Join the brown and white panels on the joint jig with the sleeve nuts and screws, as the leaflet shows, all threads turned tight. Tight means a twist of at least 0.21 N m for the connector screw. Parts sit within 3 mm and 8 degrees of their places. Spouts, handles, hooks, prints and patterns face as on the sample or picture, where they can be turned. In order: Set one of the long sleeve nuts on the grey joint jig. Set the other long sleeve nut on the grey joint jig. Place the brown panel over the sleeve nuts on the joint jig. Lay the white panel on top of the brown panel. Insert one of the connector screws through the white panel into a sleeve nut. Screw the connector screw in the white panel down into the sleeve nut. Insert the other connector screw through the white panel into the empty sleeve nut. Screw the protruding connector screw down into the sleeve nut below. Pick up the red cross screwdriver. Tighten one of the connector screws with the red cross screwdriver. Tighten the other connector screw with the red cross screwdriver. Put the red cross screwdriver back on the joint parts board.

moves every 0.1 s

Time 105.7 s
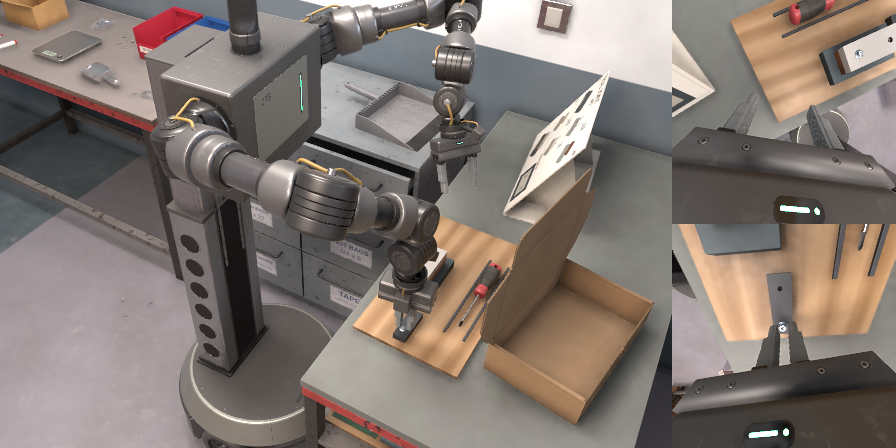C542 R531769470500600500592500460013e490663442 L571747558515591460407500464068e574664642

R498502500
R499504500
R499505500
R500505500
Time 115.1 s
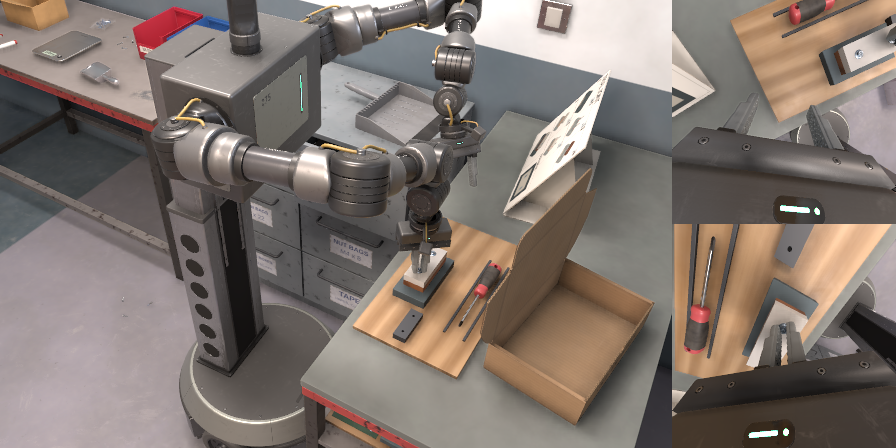C542 R542761503500600499400500496009e505668462 L571747558515591460407500464068e574664642

R500500499500561499500e500500500
R500500499500561499500e500496501
R500500499500562500500e500499500
R500501499500561500500
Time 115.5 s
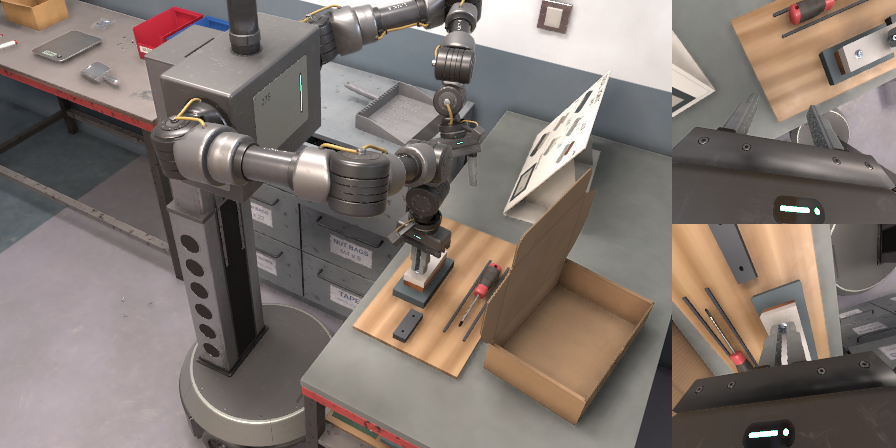C542 R542761503500600500427500569009e505667462 L571747558515591460407500464068e574664642

R500501499500562500500e500500500
R500501499500561500500
R500500499500561500500e500504499
R500501499500557500500
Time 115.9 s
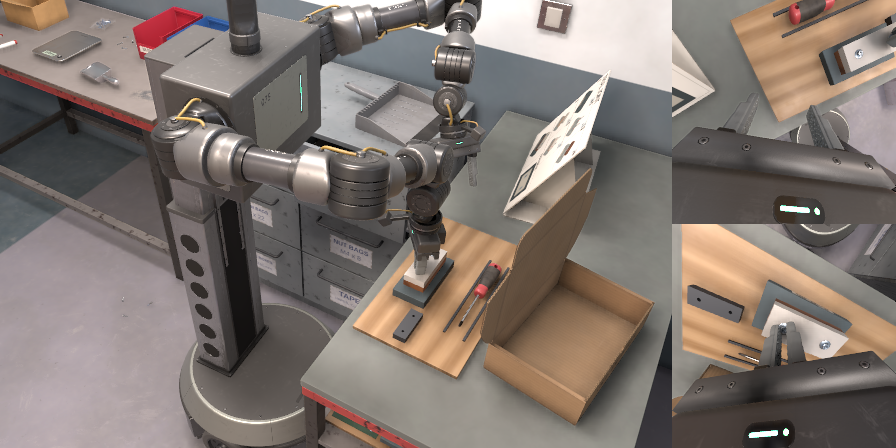C542 R542761503500600500499500600009e505669461 L571747558515591460407500464068e574664642

R500501499500539500500
hold
hold
hold
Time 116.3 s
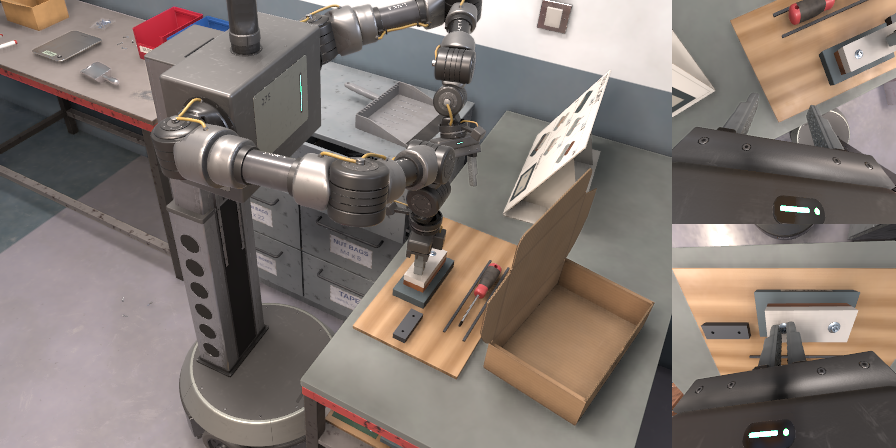C542 R542761503500600500533500594009e505671461 L571747558515591460407500464068e574664642

R500500500499500500513
hold
hold
hold
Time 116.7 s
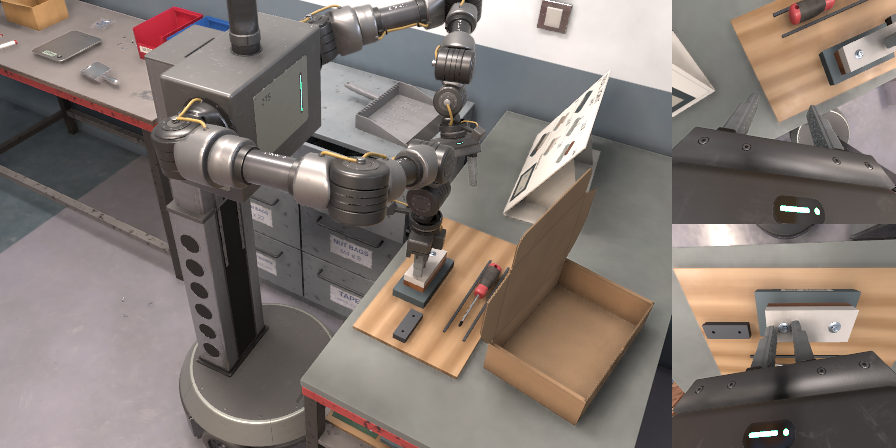C542 R542761503500600499534501594022e505671461 L571747558515591460407500464068e574664642

R500500500500496500500
R500500500500477500500e500492502
R500500500500455500500
R499500500500441500500
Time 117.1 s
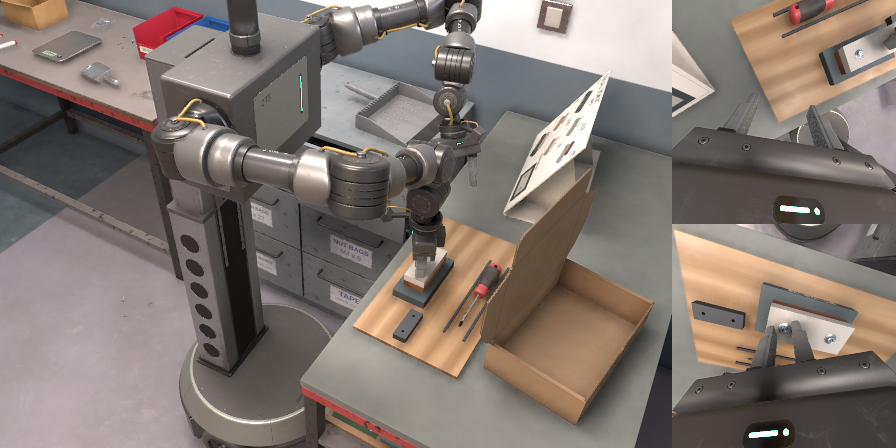C542 R542761503500600499497501600022e505669462 L571747558515591460407500464068e574664642

R499499500500437500500
R499500500500436500500e500484505
R500500500500436500500
R500500500500437500500
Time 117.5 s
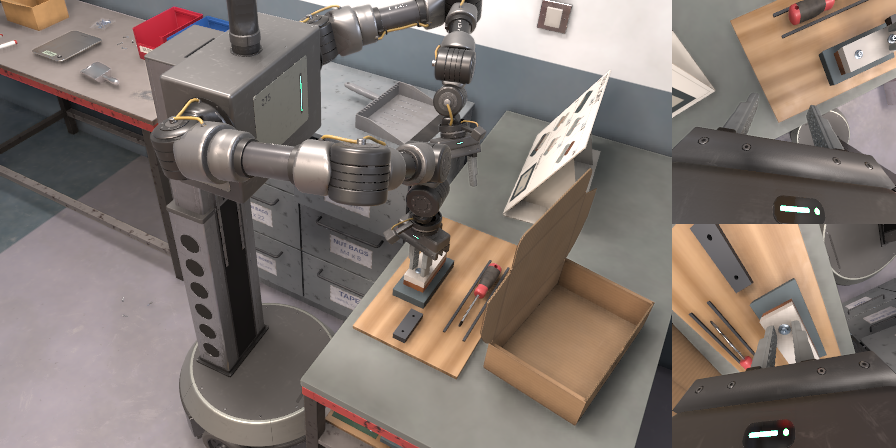C542 R542762503500600500424500565022e505664463 L571747558515591460407500464068e574664642

R500500500500436500500
R500500500500437500500e501485509
R499500500500436501500
R500499500500437500500
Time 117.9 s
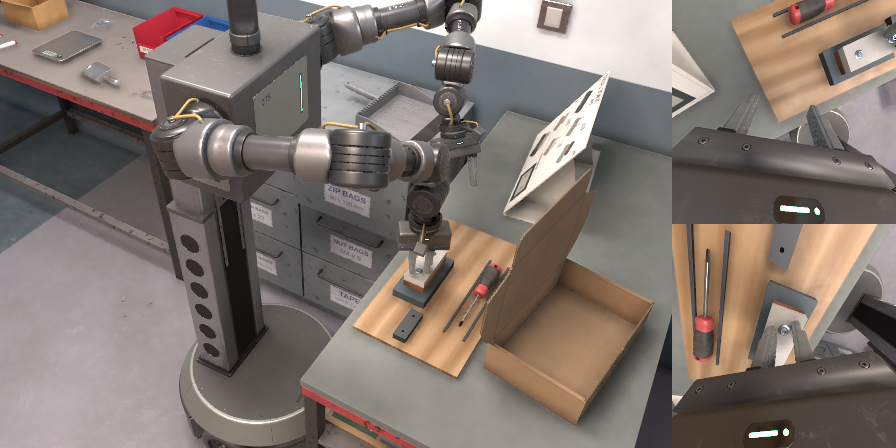C542 R542762503500600500401500488022e505658466 L571747558515591460407500464068e574664642

R500499501500437500500
R500499500500436500500e500485510
R500500499500436500500e500492506
R500500500500437500500
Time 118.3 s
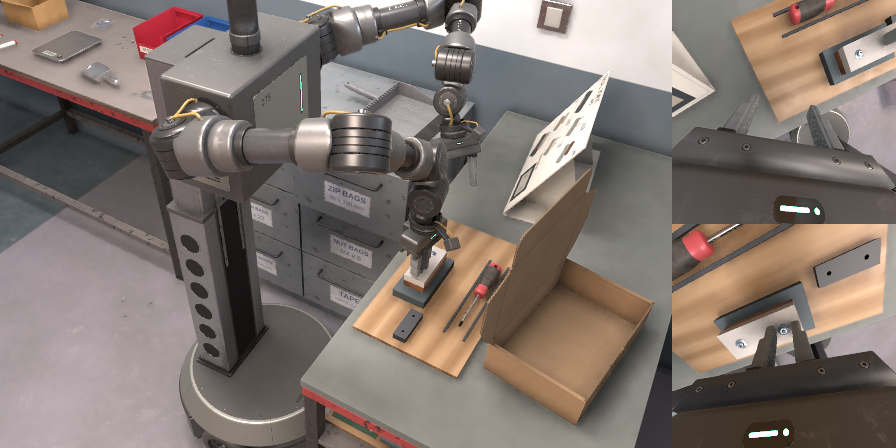C542 R542761503500600500441500419022e505654470 L571747558515591460407500464068e574664642

R500500500500436500500e500501499
R500499500500436500500e500500500
R499500499500437500500e500503497
R500500500500437500500e500500500
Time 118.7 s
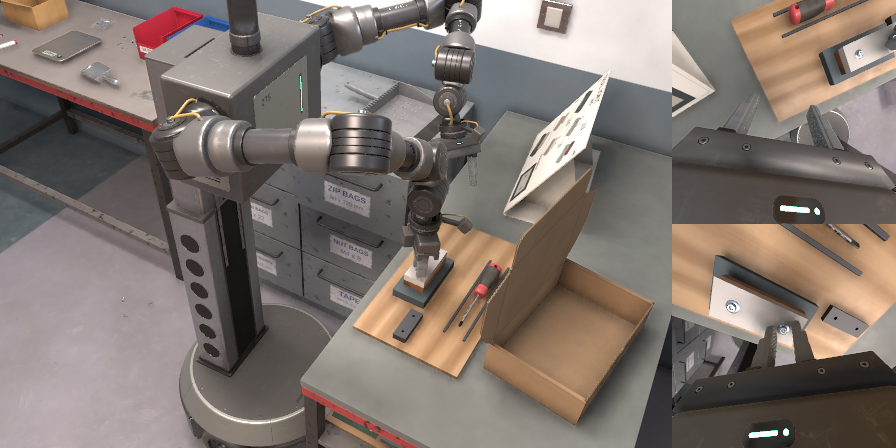C542 R542761503500600500520500402022e505654470 L571747558515591460407500464068e574664642

R500500500500437500500e500501499
R500500500500436500500
R500500500500436500500e500500500
R500500500500437500500e500499500
